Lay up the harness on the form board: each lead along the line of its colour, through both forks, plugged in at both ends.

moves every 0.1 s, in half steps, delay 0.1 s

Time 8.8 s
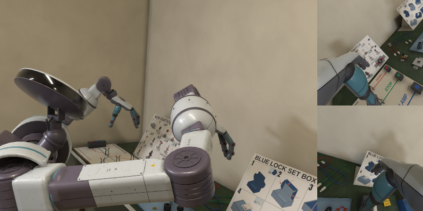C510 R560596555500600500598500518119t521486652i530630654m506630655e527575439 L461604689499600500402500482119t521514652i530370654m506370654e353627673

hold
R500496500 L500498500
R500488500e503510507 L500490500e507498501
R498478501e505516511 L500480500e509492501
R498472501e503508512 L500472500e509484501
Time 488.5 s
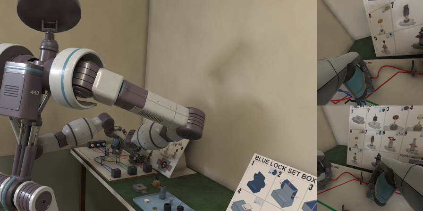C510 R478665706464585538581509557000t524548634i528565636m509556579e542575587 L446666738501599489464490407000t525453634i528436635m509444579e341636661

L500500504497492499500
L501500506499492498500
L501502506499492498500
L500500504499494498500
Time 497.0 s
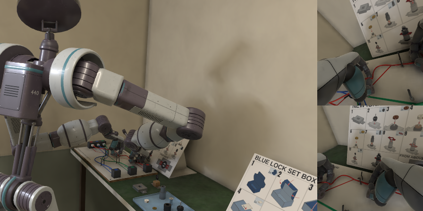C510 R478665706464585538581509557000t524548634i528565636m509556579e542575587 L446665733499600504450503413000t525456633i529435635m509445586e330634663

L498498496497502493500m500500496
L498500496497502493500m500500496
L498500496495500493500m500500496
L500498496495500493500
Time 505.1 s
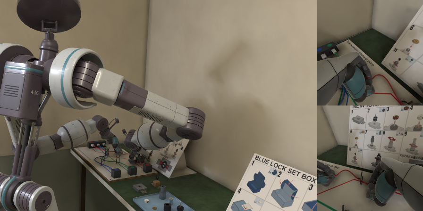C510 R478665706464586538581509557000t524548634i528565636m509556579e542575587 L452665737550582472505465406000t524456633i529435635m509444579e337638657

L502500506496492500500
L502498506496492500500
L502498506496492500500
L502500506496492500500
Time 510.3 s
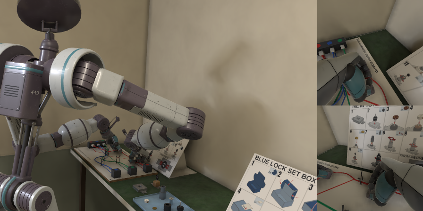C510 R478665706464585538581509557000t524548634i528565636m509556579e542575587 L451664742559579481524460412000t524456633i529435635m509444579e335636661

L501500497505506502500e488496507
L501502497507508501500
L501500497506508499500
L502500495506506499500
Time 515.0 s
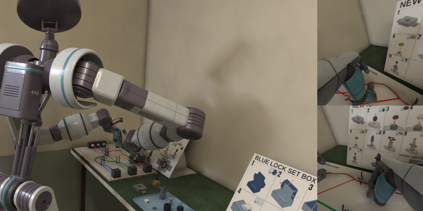C510 R478665706464585538581509557000t524548634i528565636m509556579e542575587 L449651741524597500493501400021t524471633i525413635m509446592e330628673

L494470502503512518500
L493468503503512518500
L494474502502510514500
L496482502500508511500
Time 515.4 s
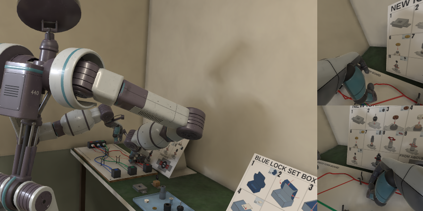C510 R478665706464585538581509557000t524548634i528565636m509556579e542575587 L447645741512599501485503401021t524471633i525413635m509446592e331623679

L498492501501504506500
hold
hold
hold
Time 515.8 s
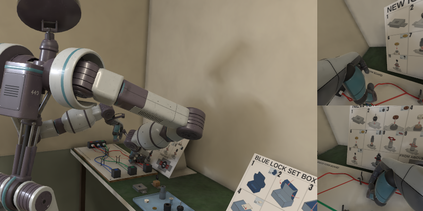C510 R478665706464585538581509557000t524548634i528565636m509556579e542575587 L447644741509600501483502401021t524471633i525413635m509446592e332623680

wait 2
Rt501502498i501498497m500499503
Rt500493499i499509498m500500507
R500498500501500497500t500486501i498516499m500498510
R500498500503500497500t500486502i498516500m500499511
R500498500t500492501m500500507
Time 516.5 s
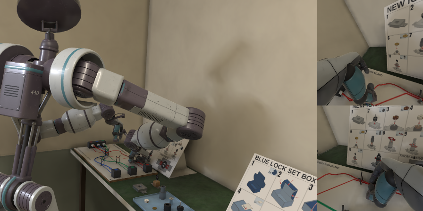C510 R478665707466586539581507558010t524536634i526579635m509554589e542575587 L447644741509600501483502401021t524471633i525413635m509446592e332622680

R500500500501500497500t500498499
R500498500
hold
Ri500499500
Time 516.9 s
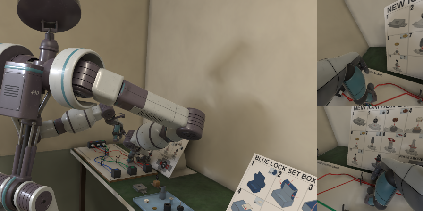C510 R478664707467586539582506558014t524535633i526583635m509555592e542575587 L447644741509600501483502401021t524471633i525413635m509446592e332622680

hold
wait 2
R504486494 L483498492501504497500e471498499
R510468487 L463498481501508493500e442502492
R519452474499496498500 L438496468502510488500e409506476
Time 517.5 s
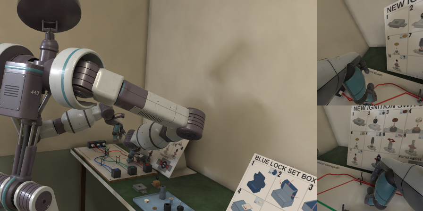C510 R479661705467586539582506558013t524534633i526582635m509555592e543573585 L443643740511599501480503402021t524471633i525413635m509446592e326622680

R528444460497492497500 L418498457503514486500e382504464
R540440446495488498500e533434436 L405494452504518483500e359492456
R546442435494486496500e532430423 L399498448501518482500e347480448
R551442430494486496500e527432412 L398498446500518480500e343464444
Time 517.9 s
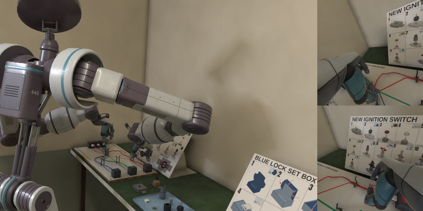C510 R485651696466587535578505563013t524534633i526582635m509555593e550561572 L427643731521598502471508405021t524471633i525413635m509446592e297621671

R554446429492486497500e521436406 L398498446500520480500e342448442
R554450429492486497500e515440402 L396498447498520481500e343430444
R554450429492486497500e507442401 L397498448498518481500e347408444
R556452428494486496500e501446397 L397498448497518482500
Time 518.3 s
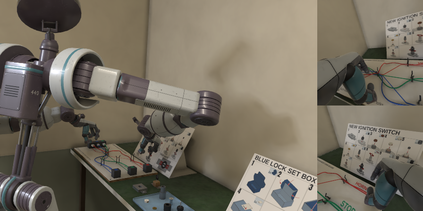C510 R497639680466590527571506570013t524534633i526582635m509555593e553548551 L406642719534594498459513410021t524471633i525413635m509446592e263607659

R556452428494486496500 L399498448496518480500
R555456424491486495500 L407502451495516483500
R556452428493484494500 L420498460496514485500
R556456428494484496500 L442500471495510489500
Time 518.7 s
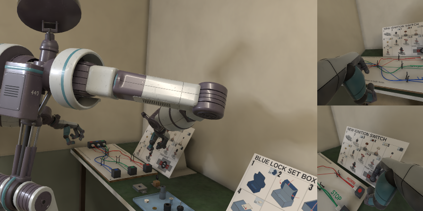C510 R510628661468593519563506577013t524534633i526582635m509555593e550539528 L384641707546588491449518416021t524471633i525413635m509446592e239579651

R556458428494486496500 L463500481497508493500
R551462437494488496500 L483500492
R542468447494490496500
R531478461497492497500 L498502501
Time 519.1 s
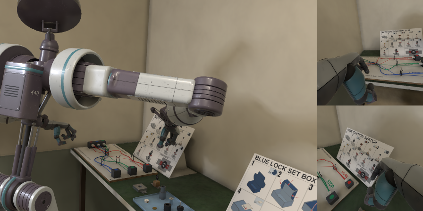C510 R519620648469594513556507582013t524534633i526582635m509555593e544534510 L379641705549587488447519417021t524471633i525413635m509446592e235570650

R521484473497494499500
R512492486
hold
hold
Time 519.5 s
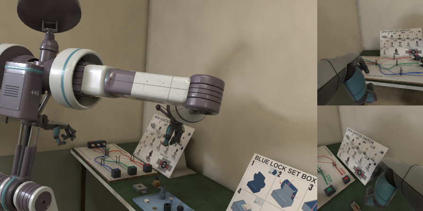C510 R523617643470595511554508584013t524534633i526582635m509555593e542532505 L379641705549587488447519417021t524471633i525413635m509446592e235570650

hold
hold
hold
hold
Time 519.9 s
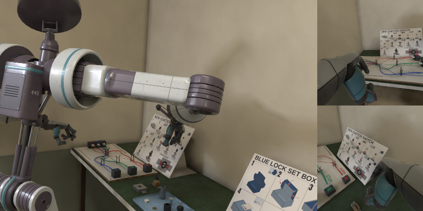C510 R523617643470595510554508584013t524534633i526582635m509555593e542532505 L379641705549587488447518417021t524471633i525413635m509446592e235570650

hold
hold
hold
hold
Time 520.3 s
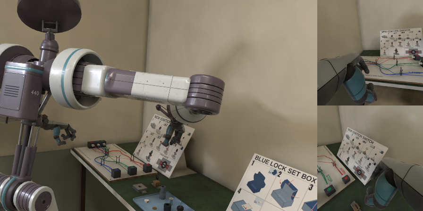C510 R523617643470595510554508584013t524534633i526582635m509555593e542532505 L379641705549587488447518417021t524471633i525413635m509446592e235570650

hold
hold
hold
hold
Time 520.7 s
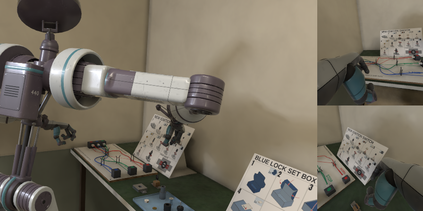C510 R523617643470595510554508584013t524534633i526582635m509555593e542532505 L379641705549587488447518417021t524471633i525413635m509446592e235570650

done
